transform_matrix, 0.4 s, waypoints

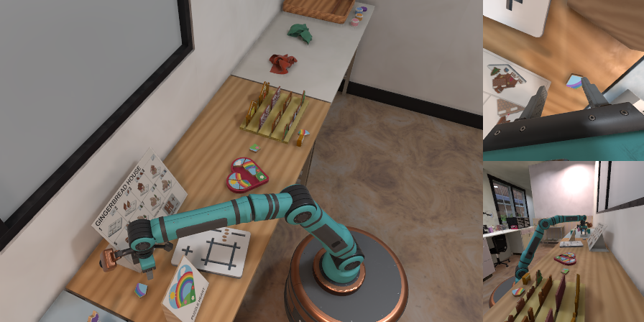R 865 349 104, 7 3 -100, -50 87 -1, 67. Base. Camera 454 975 1453, 7 -66 -75, -99 -12 1
matrix: -0.863 -0.501 0.068 0.865 -0.500 0.865 0.029 0.349 -0.073 -0.009 -0.997 0.104; gripper: 0.067
base: 0.000 0.000 0.000

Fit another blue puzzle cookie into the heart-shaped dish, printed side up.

matrix: -0.755 -0.656 0.000 0.893 -0.656 0.755 0.002 0.395 -0.002 0.001 -1.000 0.047
